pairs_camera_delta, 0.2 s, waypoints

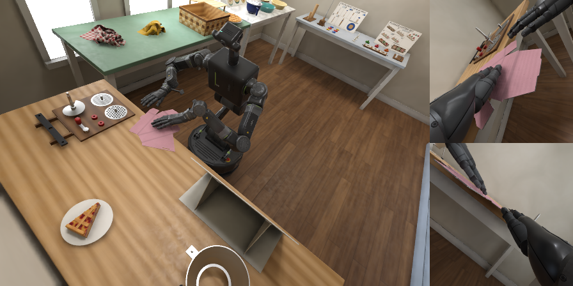R -379 -206 1315, -42 88 20, -26 10 -96, 29, tips 56 104 74, 27 143 97, 4 153 102, -17 144 98, -39 121 88. L -247 -74 1193, -37 72 59, 92 23 31, 31, tips 55 -104 74, 27 -145 96, 4 -154 101, -17 -145 98, -39 -120 88. Base. Camera 1676, 18 -64 -75

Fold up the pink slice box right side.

R: position x=-4 y=+35 z=+12 rotation rx=-4.9 ry=-2.6 rz=+1.2 grip=-1 thumb thumb_x=+0 thumb_y=+0 thumb_z=+0 index index_x=+0 index_y=+0 index_z=+0 middle middle_x=+0 middle_y=+0 middle_z=+1 ring ring_x=+0 ring_y=+0 ring_z=+0 little little_x=-1 little_y=+2 little_z=-3 | L: position x=+1 y=+6 z=+6 rotation rx=-0.1 ry=+2.1 rz=-1.5 grip=-15 thumb thumb_x=+0 thumb_y=+0 thumb_z=+0 index index_x=+2 index_y=+6 index_z=+7 middle middle_x=+2 middle_y=+7 middle_z=+7 ring ring_x=+0 ring_y=+0 ring_z=+0 little little_x=-1 little_y=-2 little_z=-3 | base forward=+0 left=+0 turn_left=+0.0
